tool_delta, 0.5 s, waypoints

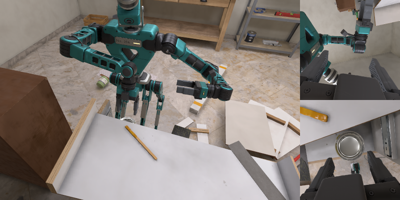R -96 658 595, -7 96 -27, -96 0 26, 75. L 151 538 644, -98 -3 17, -15 -36 -92, 94. Camera 846, 2 70 71, 100 -3 0

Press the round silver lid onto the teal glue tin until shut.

R452500426500500500519 L500500500
